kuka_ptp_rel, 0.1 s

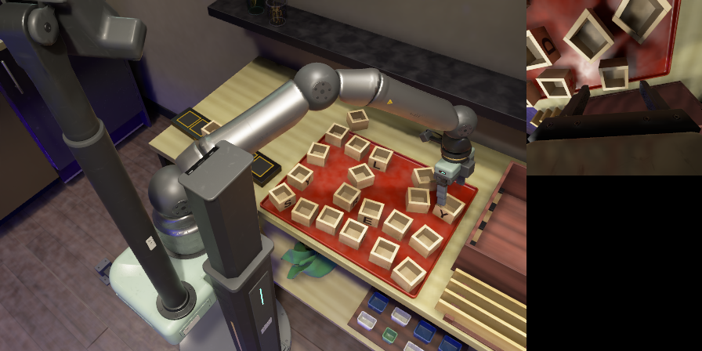R joints 115 61 -29 62 18 55 -129, -425 -519 877, -20 3 -98, -14 -99 0, 84. Torso joints 525. Base. Camera -509 296 1795, 44 -47 -76, -78 -62 -7

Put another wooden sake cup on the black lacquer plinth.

PTP_REL {A1 0.55, A2 1.52, A3 0.58, A4 -0.24, A5 0.16, A6 -1.64, A7 -0.26}
